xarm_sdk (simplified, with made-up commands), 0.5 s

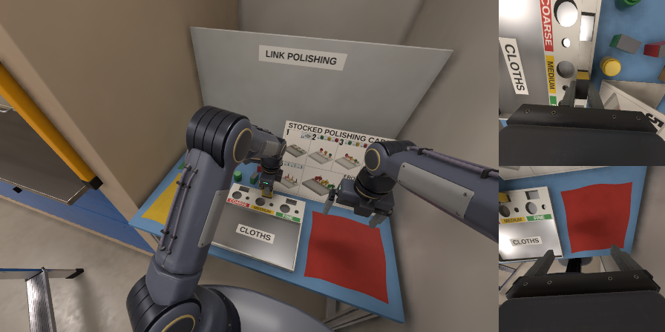R 400 -141 223, 1 0 -100, 0 -100 0, 110. L 529 112 74, 0 0 -100, 100 0 0, 21. Base. Camera 49 25 718, 65 22 -73, 32 -95 0
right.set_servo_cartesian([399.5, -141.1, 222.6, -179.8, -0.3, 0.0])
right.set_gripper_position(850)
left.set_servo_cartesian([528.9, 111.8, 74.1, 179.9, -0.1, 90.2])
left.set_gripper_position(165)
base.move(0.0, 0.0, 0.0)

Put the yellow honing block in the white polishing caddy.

right.set_servo_cartesian([399.5, -141.0, 222.6, -179.8, -0.3, 0.0])
left.set_servo_cartesian([529.4, 112.1, 64.3, 179.9, -0.1, 90.2])
left.set_gripper_position(0)
